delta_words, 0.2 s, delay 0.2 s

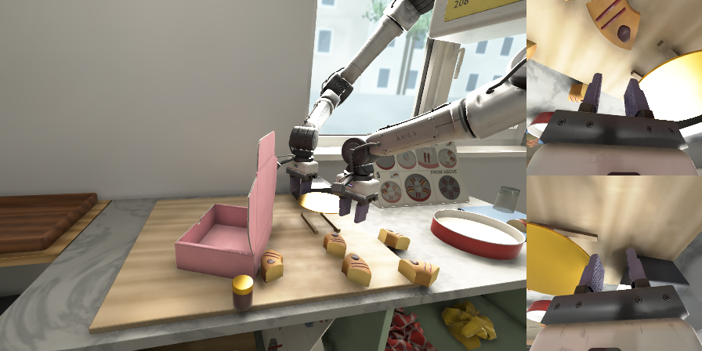R 132 282 768, -1 100 1, -57 -1 82, 38. L 249 284 594, 0 100 -1, -57 1 82, 37. Base. Camera 378, 1 29 96, 100 -3 0

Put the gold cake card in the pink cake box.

R right 31 up 74 near 53 tipnear 1 tipright 1 open 2 L right 27 up 75 near 45 tipaway 1 open 2
